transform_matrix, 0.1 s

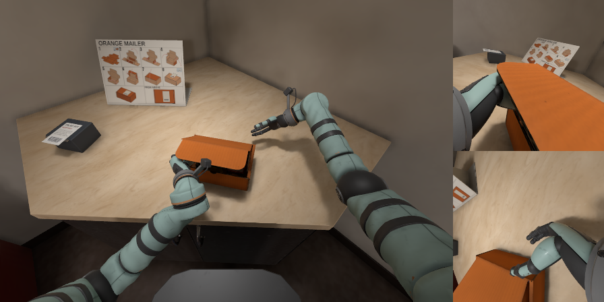R 603 -108 99, -27 94 -19, 53 -2 -85, 63, tips 12 1 105, 17 77 105, 3 77 106. L 472 114 103, 83 -30 -47, -38 -92 -8, 0, tips 24 -39 102, 16 -46 107, 3 -40 102. Base. Head 0 45. Camera 106 -1 533, 67 0 -75, 0 -100 0
right matrix: 0.802 0.534 -0.269 0.603 0.328 -0.015 0.945 -0.108 0.500 -0.846 -0.187 0.099; gripper: 0.063; thumb: 0.012 0.001 0.105; index: 0.017 0.077 0.105; middle: 0.003 0.077 0.106
left matrix: 0.410 -0.383 0.828 0.472 -0.247 -0.920 -0.304 0.114 0.878 -0.080 -0.471 0.103; gripper: 0.000; thumb: 0.024 -0.039 0.102; index: 0.016 -0.046 0.107; middle: 0.003 -0.040 0.102
base: 0.000 0.000 0.000
head: 0.001 0.780

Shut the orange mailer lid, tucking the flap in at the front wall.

right matrix: 0.840 0.525 -0.136 0.580 0.213 -0.089 0.973 -0.073 0.499 -0.846 -0.187 0.100; gripper: 0.062; thumb: 0.012 0.002 0.105; index: 0.017 0.077 0.106
left matrix: 0.407 -0.383 0.829 0.471 -0.244 -0.920 -0.306 0.114 0.880 -0.078 -0.468 0.103; thumb: 0.017 -0.055 0.093; index: 0.016 -0.027 0.098; middle: 0.004 -0.039 0.101
